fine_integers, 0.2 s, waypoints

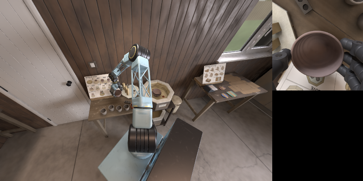R 674 -348 162, 1 -1 -100, 16 99 -1, 101, tips 0 -64 176, 30 51 178, 0 60 178, -30 53 178. Base. Head -52 46. Camera -10 139 1031, 42 -55 -72, -79 -61 0
67444,-34835,16162,2464,31217,-190,10088,0,-6430,17582,3034,5150,17806,0,5988,17808,-3034,5340,17814,0,0,0,-9126,8026

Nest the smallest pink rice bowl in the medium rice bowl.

65807,-36700,21238,1893,31317,-82,8607,0,-5636,17608,3034,4845,17799,0,5343,17821,-3034,4860,17807,0,0,-1,-9120,8026
